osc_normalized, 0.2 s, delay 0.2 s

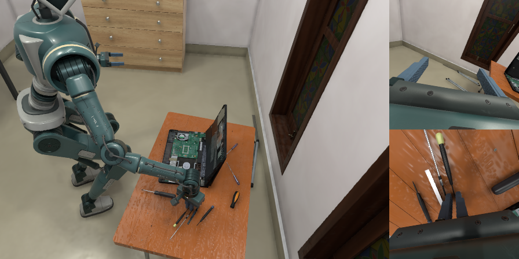R 317 -619 13, 0 -1 -100, -45 89 -1, 9. L 356 358 188, 97 -25 -8, -24 -97 8, 110. Base. Camera 15 -1109 1069, 37 60 -71, 88 -48 5

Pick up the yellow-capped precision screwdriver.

[-0.028, -0.011, 0.001, 0.000, 0.000, 0.000, 0.82, 0.000, 0.000, 0.000, 0.000, 0.000, 0.000, -1.00, 0.000, 0.000, 0.000]
